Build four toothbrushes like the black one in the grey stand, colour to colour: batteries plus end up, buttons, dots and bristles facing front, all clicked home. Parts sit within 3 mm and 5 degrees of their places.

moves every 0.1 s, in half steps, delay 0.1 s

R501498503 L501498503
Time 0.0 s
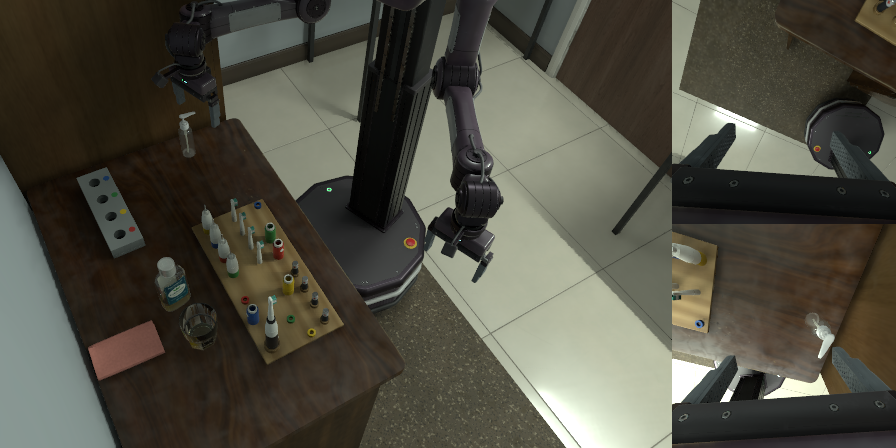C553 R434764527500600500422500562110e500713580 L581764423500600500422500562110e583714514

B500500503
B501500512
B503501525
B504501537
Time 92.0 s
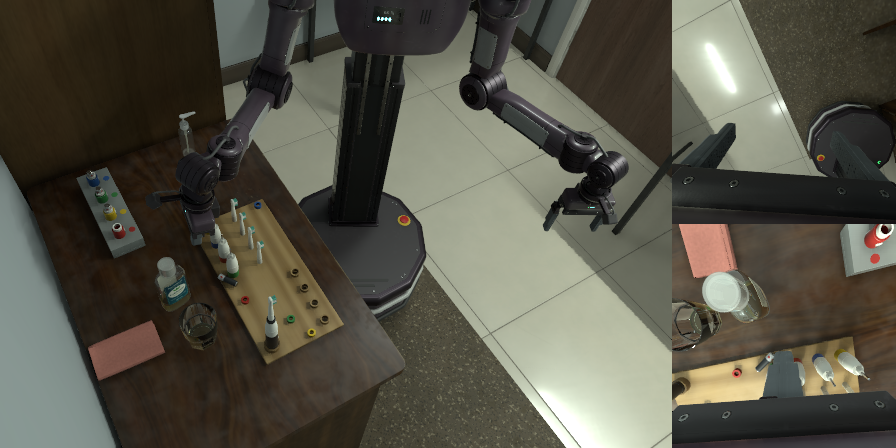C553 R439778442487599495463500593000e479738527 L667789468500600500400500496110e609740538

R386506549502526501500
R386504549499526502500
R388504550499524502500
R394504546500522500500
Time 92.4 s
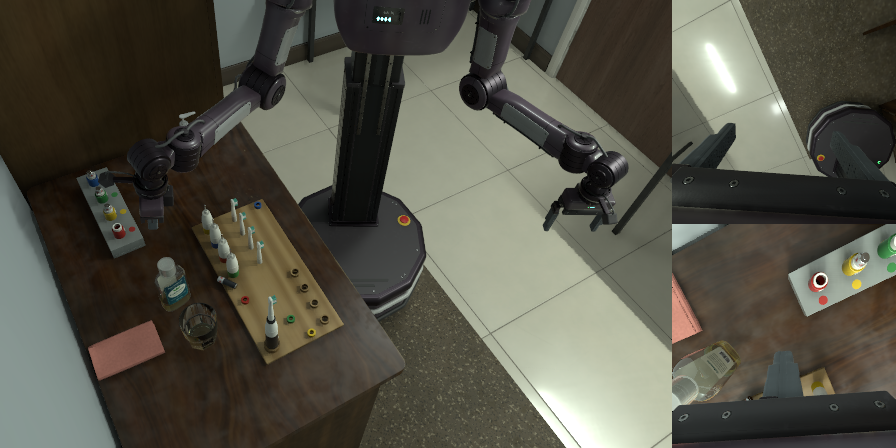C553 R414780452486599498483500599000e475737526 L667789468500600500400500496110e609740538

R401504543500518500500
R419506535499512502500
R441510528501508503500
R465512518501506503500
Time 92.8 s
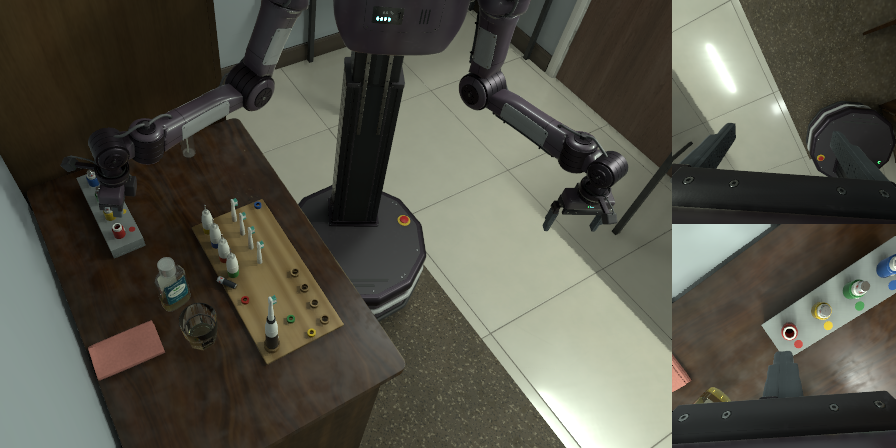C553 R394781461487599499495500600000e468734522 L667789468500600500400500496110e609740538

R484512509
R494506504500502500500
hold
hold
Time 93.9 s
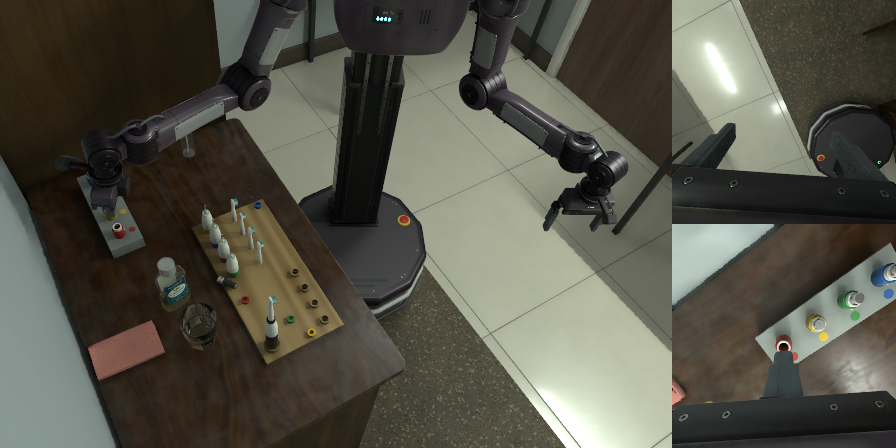C553 R391784462487599500498500600000e466733521 L667789468500600500400500496110e609740538

hold
R514498501499500502537
R534496501
R562494501500502500500
R589492499500506500500
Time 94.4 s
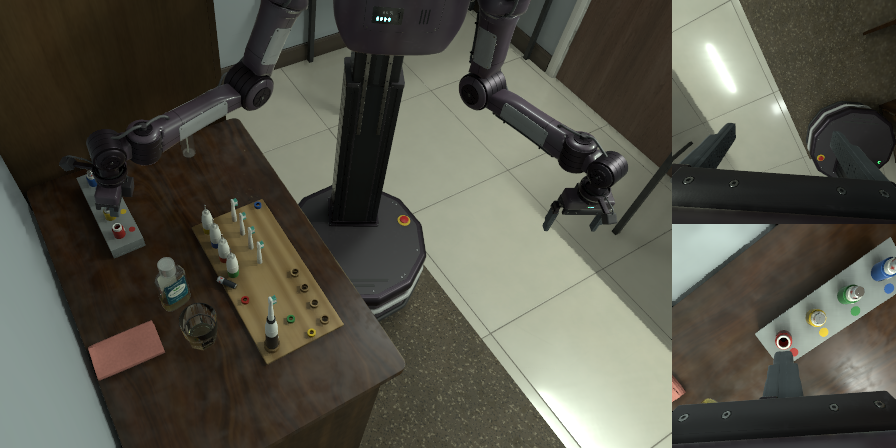C553 R394784462486599500498500600000e468734523 L667789468500600500400500496110e609740538

R607492495500508500500
R618492491500510500500
R623492482501510498500
R622492473501510498500
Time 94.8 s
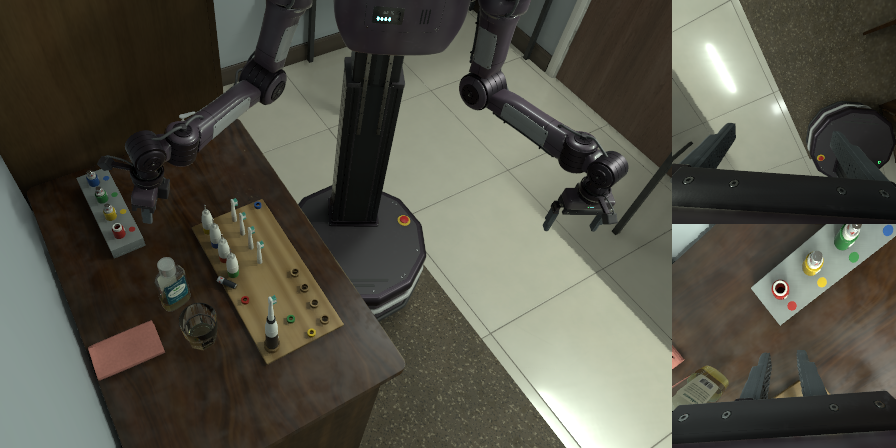C553 R416782461485599501503500600036e475738533 L667789469500600500400500496110e609740538

R615492464500512500500
R610492456500512500500
R603492446499510497500
R589492443499508497500
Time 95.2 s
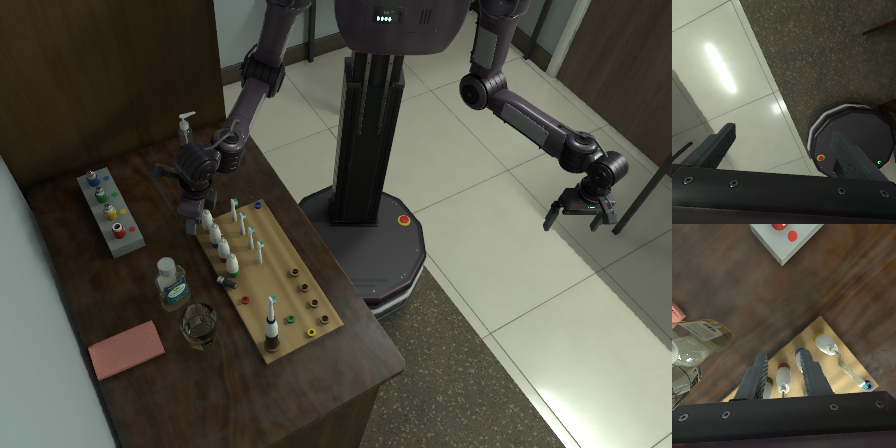C553 R442781453485599502512500599037e474737536 L667789469500600500400500496110e609740538

R571496451500506500500
R553502463500504500500
R534510479
R519512490
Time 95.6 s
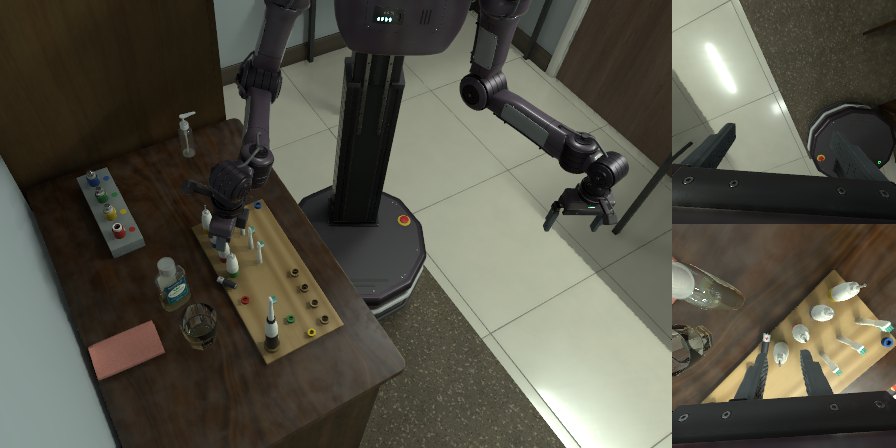C553 R459780442486599503517499599037e473736528 L667789468500600500400500496110e609740538

hold
R500500500
hold
hold
hold
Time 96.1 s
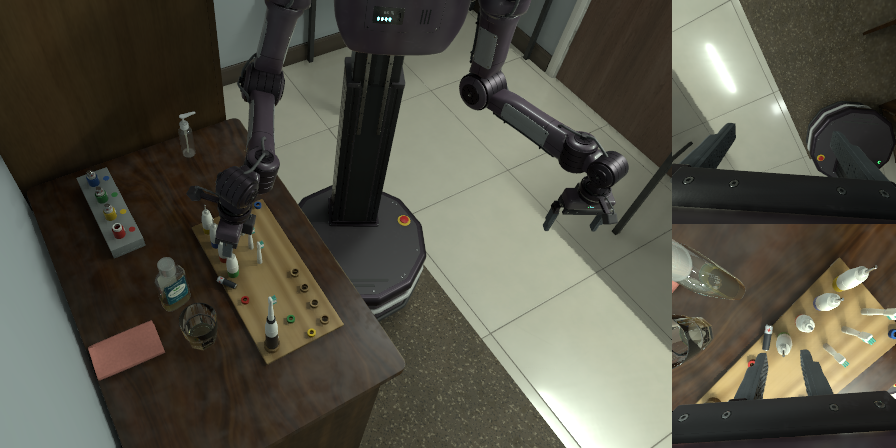C553 R461782441486599503517500599037e475737527 L667789469500600500400500496110e609740538

hold
hold
R497500501
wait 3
R501510503
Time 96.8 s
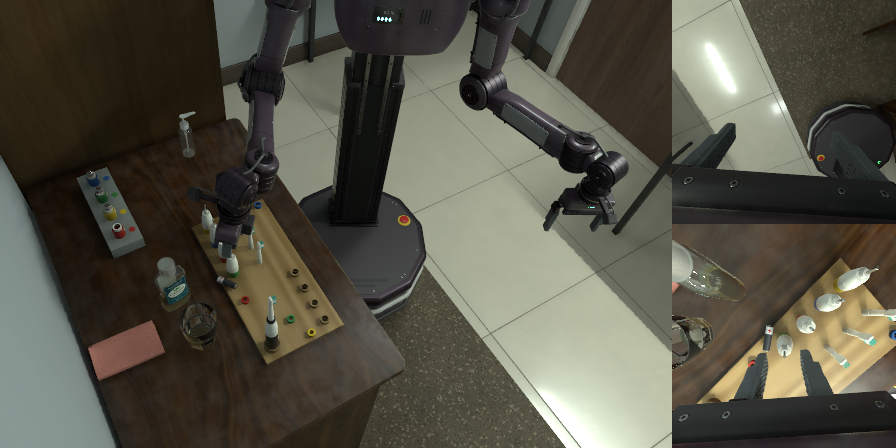C553 R461782441486599503517500599037e475737527 L667789468500600500400500496110e609740538

R500526504
R499546504
R499560502
R500562500
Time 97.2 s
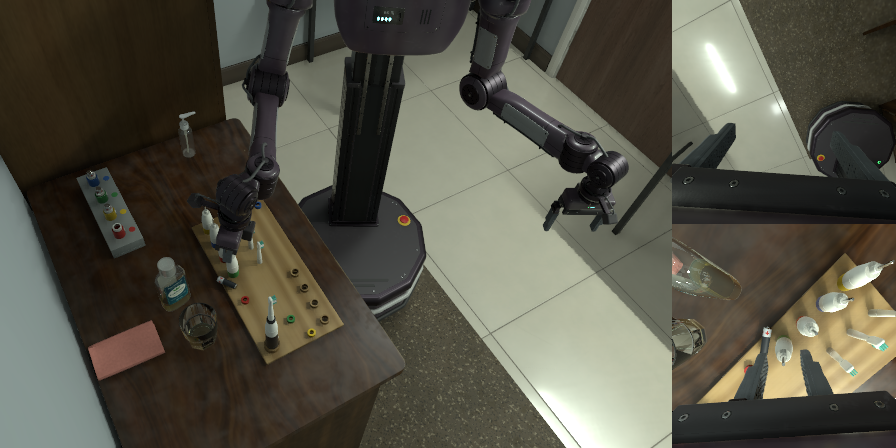C553 R461790441486599503517500599037e478737527 L667789469500600500400500496110e609740538

R499556502
R499546502
R501536503
R499522502
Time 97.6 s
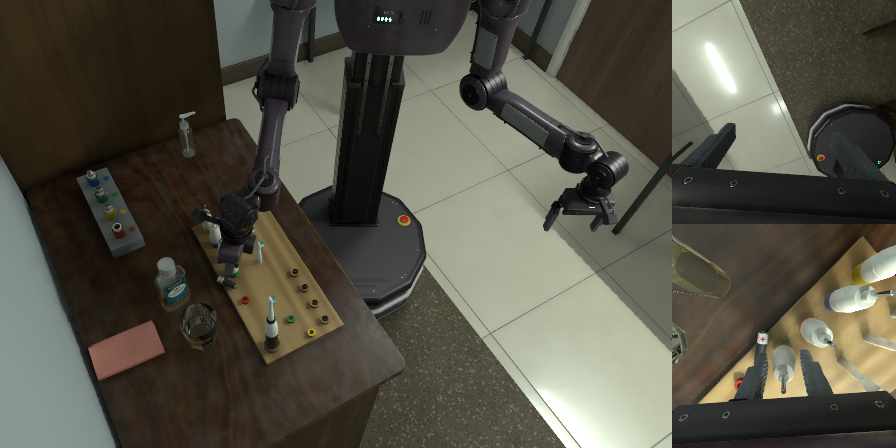C553 R461802441486599503517500599037e484738526 L667789468500600500400500496110e609740538

R499512502500502500477
R499504502
hold
hold
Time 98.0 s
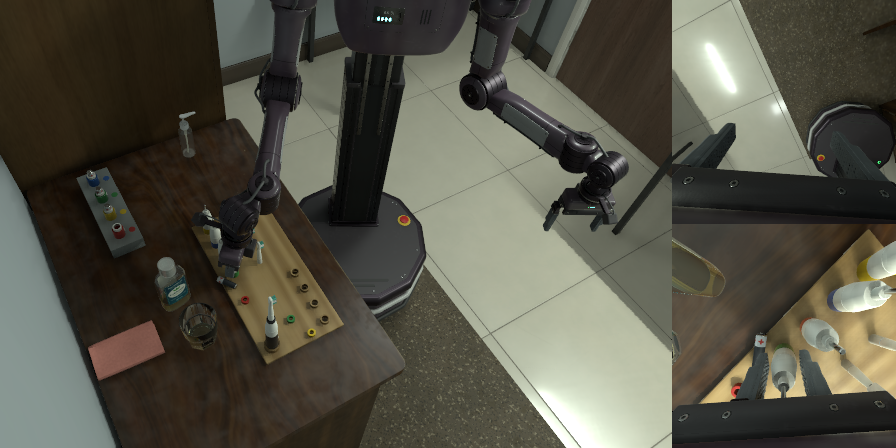C553 R461804441486599503518499598028e486738525 L667789468500600500400500496110e609740538

hold
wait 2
R499486502
R499468502
R493446502
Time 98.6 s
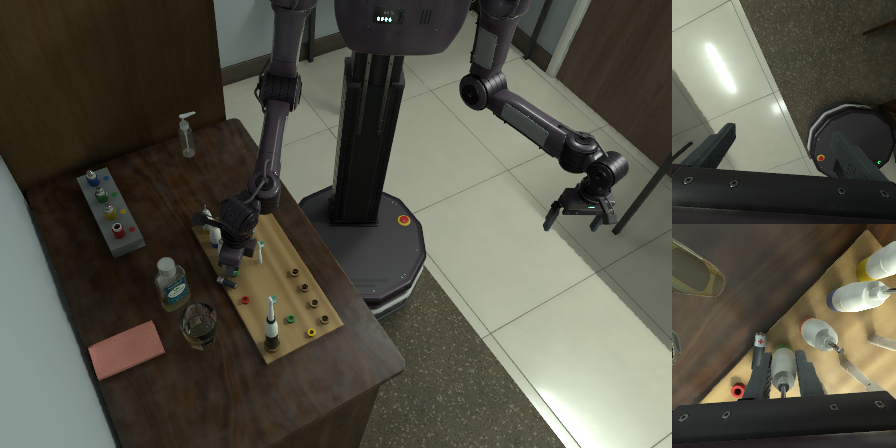C553 R461803441486599503518500598026e485738525 L667789468500600500400500496110e609740538

R481434503
R452440502
R423458504500498500500
R400474514
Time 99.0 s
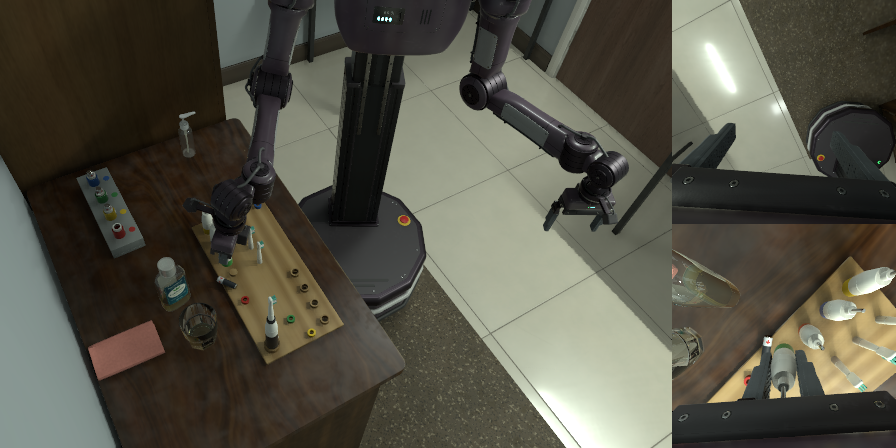C553 R456791441486599503518500598026e479738526 L667789469500600500400500496110e609740538

R387486530
R386490547
R391490562
R395488570
